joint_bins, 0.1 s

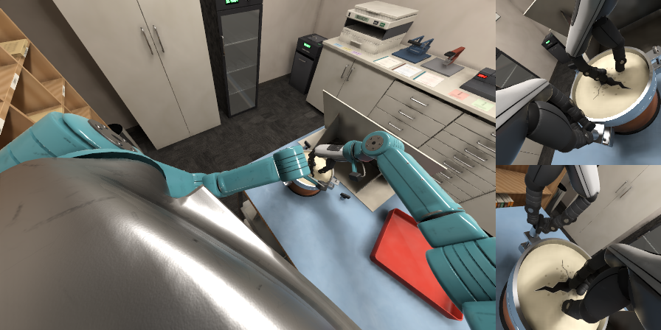R joints 67 -3 -70 45 84 -57 -50, 521 87 102, 0 0 -100, 9 100 1, 19, tips 15 30 125, 21 64 126, 4 64 126. L joints 19 14 -38 121 -12 -106 57, 418 145 121, 0 0 -100, -92 -39 0, 5, tips 15 -36 125, 21 -57 126, 4 -55 126. Torso joints 389. Base. Camera 94 48 614, 42 38 -82, 67 -74 0

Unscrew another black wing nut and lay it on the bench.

128 128 128 128 128 128 128 95 128 128 128 128 128 128 128 128 128 129 127 128 129 126 125 128 0 129 121 126 128 133 127 128 131 127 128 128 128 128
